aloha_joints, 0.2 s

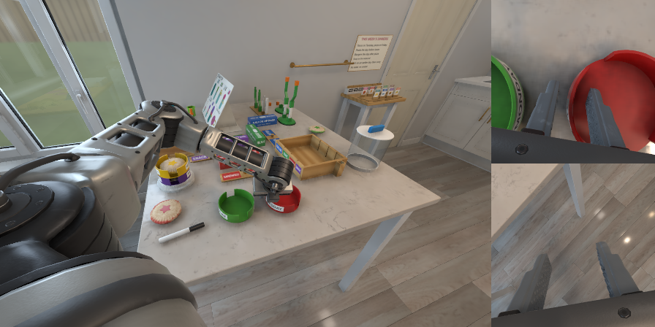R joints 105 45 -100 85 -86 64 14, 593 -208 1114, 43 21 -88, 44 -90 0, 50. L joints 85 52 -111 105 -129 76 111, 484 311 915, 34 36 -87, 72 -70 0, 30. Torso joints 479. Base. Head 43 35. Camera 104 60 1368, 60 56 -58, 68 -73 0
[1.490, 0.905, -1.930, 1.833, -2.259, 1.328, 1.935, 0.27, 1.826, 0.787, -1.740, 1.482, -1.509, 1.113, 0.252, 0.45, 0.479, 0.000, 0.000, 0.000, 0.750, 0.620]

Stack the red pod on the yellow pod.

[1.484, 0.904, -1.931, 1.829, -2.265, 1.321, 1.938, 0.27, 1.826, 0.787, -1.740, 1.482, -1.509, 1.113, 0.252, 0.45, 0.479, 0.000, 0.000, 0.000, 0.750, 0.620]
